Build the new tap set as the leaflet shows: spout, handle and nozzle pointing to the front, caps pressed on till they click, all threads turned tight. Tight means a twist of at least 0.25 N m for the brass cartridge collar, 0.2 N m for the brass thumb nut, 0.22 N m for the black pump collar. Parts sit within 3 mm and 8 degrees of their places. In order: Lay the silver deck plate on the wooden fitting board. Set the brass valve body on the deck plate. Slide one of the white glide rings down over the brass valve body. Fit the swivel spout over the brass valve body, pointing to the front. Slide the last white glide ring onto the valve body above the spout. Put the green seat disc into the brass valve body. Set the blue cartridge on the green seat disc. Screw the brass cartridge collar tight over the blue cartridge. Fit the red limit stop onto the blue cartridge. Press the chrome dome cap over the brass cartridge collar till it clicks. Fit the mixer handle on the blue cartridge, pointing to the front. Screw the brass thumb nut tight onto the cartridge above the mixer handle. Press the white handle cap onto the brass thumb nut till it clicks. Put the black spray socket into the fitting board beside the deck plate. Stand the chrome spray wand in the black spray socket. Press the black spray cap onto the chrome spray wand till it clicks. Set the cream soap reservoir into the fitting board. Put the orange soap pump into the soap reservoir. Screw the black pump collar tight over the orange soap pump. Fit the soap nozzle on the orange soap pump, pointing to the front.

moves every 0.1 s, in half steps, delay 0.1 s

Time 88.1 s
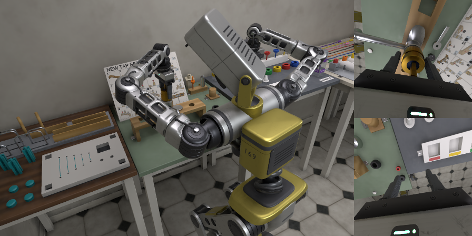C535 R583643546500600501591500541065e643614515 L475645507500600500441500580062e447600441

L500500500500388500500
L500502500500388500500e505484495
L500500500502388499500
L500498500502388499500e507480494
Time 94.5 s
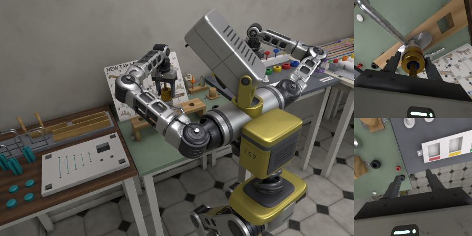C535 R583643546500600501591500541065e643614515 L475645507500600500405500531062e448598441

L500498500500390500500
L500500500500388500500e507482496
L500500500500388500500
L500500500500388500500
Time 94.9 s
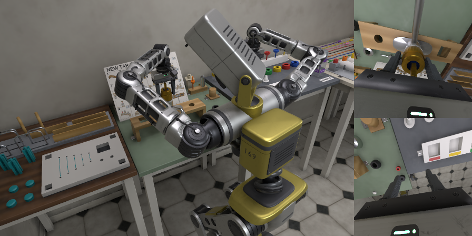C535 R583643546500600501591500541065e643614515 L475645507500600500413500451062e449594440

L500500500500388500500e509480495
L500500500500388500500
L500500500500388500500
L500500500500388500500e511480495
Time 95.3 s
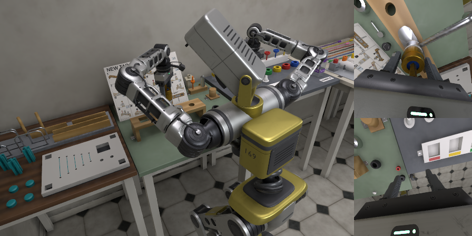C535 R583643546500600501591500541065e643614515 L475645507500600500476500403062e451590439

L500500500500388500500
L500500500500392500500e515476496
L500500500500406500500
L500498500500432500488
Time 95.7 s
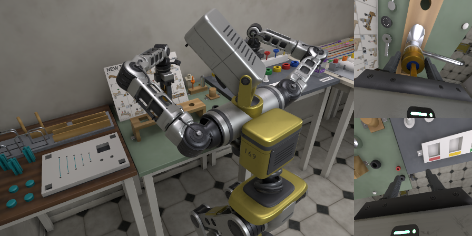C535 R583643546500600501591500541065e643614515 L474645507500600499553500415062e454586439

L500500500500486500500
L500500500500542500500
L500500500500582500500e489514499
L500500500502602499500
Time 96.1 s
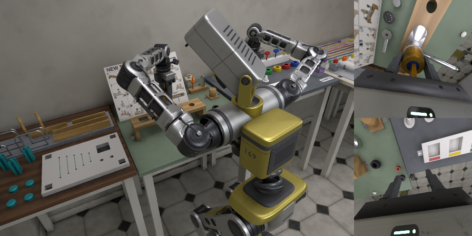C535 R583643546500600501591500541065e643614515 L475645507500600499551500414054e454586439

L500500500502610499500
L500500500500612500500e488518501
L498500501500612500500
L498500501500612500500
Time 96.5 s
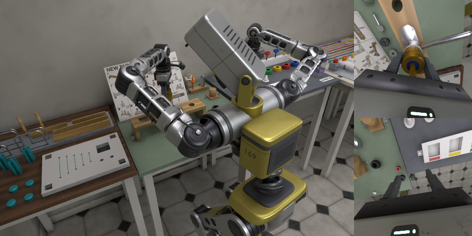C535 R583642546500600501591500541065e643614515 L475645507500600500474500404054e451590439

L500500500500612500500e492516502
L500500500500612500500
L501500502500612500500
L501500502500612500500e492518502
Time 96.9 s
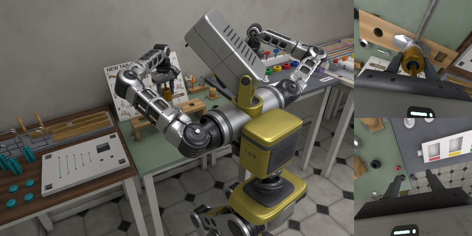C535 R583643546500600501591500541065e643614515 L475645507500600500411500454054e449594440

L501500502500612500500
L501500502500612500500e496510501
L501500502500612500500
L501500502500612500500
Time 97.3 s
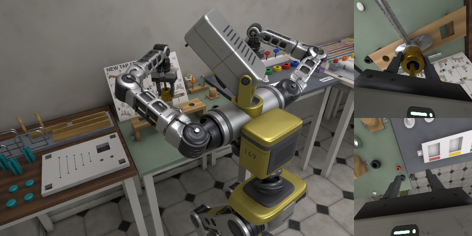C535 R583642546500600501591500541065e643614515 L474645507500600500406500534054e448597440

L501500502499612498500
L500500500499612498500e497512503
L502500499500612500500
L502500499500612500500
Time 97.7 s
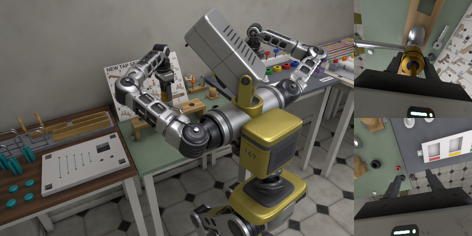C535 R583642546500600501591500541065e643614515 L474645507500600500461500592054e447601441

L502500501499612498500e499512504
L502500501499612498500
L502500499500612500500
L502500499500612500500e499508502
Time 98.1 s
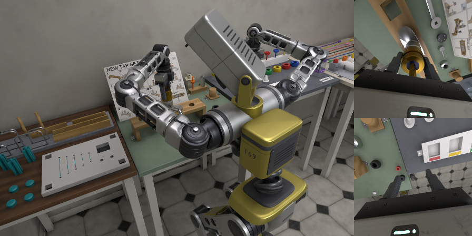C535 R583643546500600501591500541065e643614515 L474645507500600500541500591054e446603442

L502500499500612500500
L502500499500610500500
L500500500500594500500e502506506
L500500500500574500500
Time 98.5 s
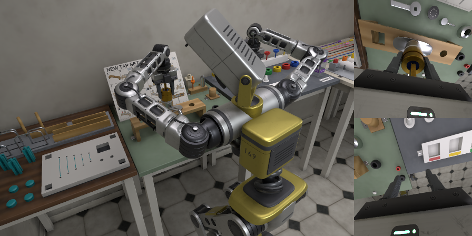C535 R583643546500600501591500541065e643614515 L474645507500600500594500534053e446606443

L500500500500542500500
hold
hold
L502500499500470500510
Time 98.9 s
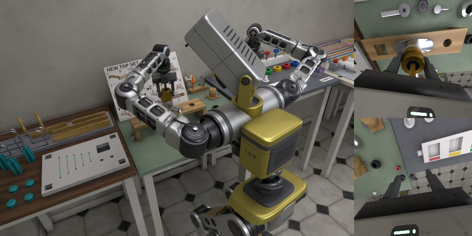C535 R583643546500600501591500541065e643614515 L474646507500600500600500509053e446606443

L502500499500438500508
L500500500500410500500e501488498
L500500500500390500500
L500500500500382500500
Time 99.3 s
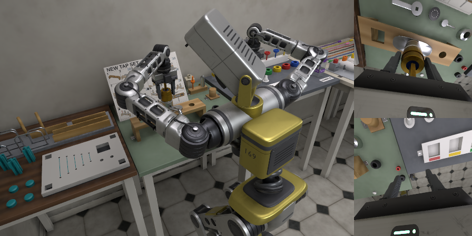C535 R583642546500600501591500541065e643614515 L475646507500600500583500556061e446605443

L500500500500380500500e503486497
L498500501500380500500
L500500500500380500500
L500500500500380500500e503486497
